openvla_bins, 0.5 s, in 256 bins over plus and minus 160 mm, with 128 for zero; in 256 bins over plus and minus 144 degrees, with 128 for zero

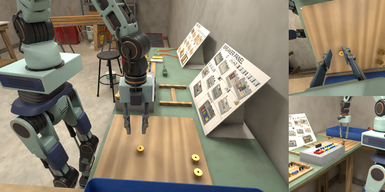R -28 109 591, -2 85 53, 100 -1 5, 39. Base. Camera 486, 1 -85 -53

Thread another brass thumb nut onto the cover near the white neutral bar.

137 157 118 128 122 124 73 128 128 128
